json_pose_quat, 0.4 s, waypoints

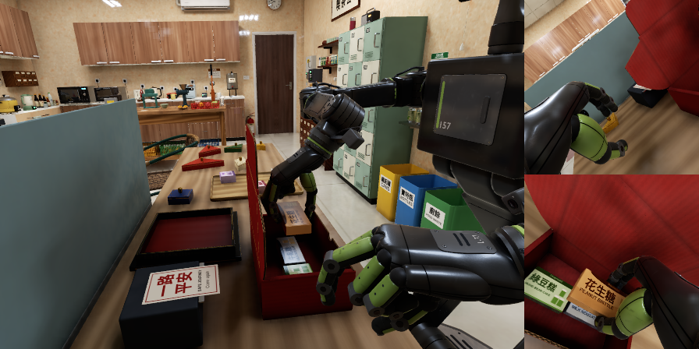R 527 44 919, 0 0 -100, 99 -11 0, 46, tips 16 14 124, 24 75 125, 6 75 125, -10 42 56, -22 41 51. L 553 347 958, 46 -26 -85, -75 39 -53, 46, tips 15 -16 124, 24 -77 125, 7 -78 125, -10 -40 66, -21 -39 60. Base. Camera 698 572 1187, -20 -93 -31, -98 22 -3
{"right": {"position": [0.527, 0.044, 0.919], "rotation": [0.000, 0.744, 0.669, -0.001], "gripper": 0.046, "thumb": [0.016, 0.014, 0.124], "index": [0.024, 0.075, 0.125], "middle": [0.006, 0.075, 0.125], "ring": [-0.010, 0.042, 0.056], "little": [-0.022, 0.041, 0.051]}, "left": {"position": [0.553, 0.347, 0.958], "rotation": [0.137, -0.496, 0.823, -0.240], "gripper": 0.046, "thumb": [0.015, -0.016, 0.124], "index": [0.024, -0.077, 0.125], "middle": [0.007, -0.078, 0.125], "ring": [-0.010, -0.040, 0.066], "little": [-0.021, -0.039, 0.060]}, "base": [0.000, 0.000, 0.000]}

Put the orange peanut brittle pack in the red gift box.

{"right": {"position": [0.527, 0.042, 0.896], "gripper": 0.031, "thumb": [0.017, 0.023, 0.123], "index": [0.023, 0.068, 0.125], "middle": [0.006, 0.072, 0.124], "ring": [-0.011, 0.043, 0.056], "little": [-0.021, 0.042, 0.052]}, "left": {"index": [0.024, -0.077, 0.126], "ring": [-0.010, -0.041, 0.066], "little": [-0.022, -0.039, 0.059]}}
